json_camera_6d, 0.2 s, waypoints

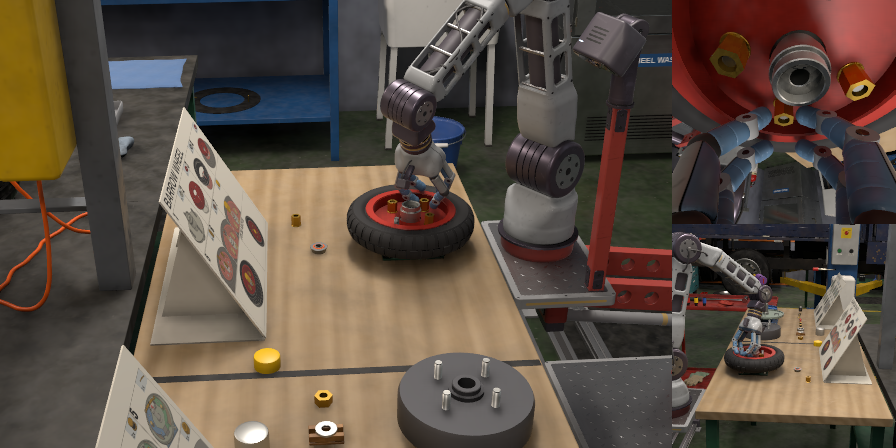R 182 -60 1797, 21 60 77, -90 -19 40, 22, tips 19 -19 147, 18 19 147, -18 19 146, -18 -19 147. Base. Camera 866, -1 -89 -46
{"arm": {"position": [0.182, -0.060, 1.797], "rotation": [-0.386, 0.776, -0.499, -0.897, -0.191, 0.397], "gripper": 0.022, "thumb": [0.019, -0.019, 0.147], "index": [0.018, 0.019, 0.147], "middle": [-0.018, 0.019, 0.146], "ring": [-0.018, -0.019, 0.147]}, "base": [0.000, 0.000, 0.000]}

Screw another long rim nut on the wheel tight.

{"arm": {"position": [0.182, -0.060, 1.797], "rotation": [-0.382, 0.776, -0.502, -0.900, -0.190, 0.392], "gripper": 0.012, "thumb": [0.019, -0.013, 0.147], "index": [0.018, 0.014, 0.147], "middle": [-0.018, 0.015, 0.146], "ring": [-0.018, -0.014, 0.147]}, "base": [0.000, 0.000, -0.001]}
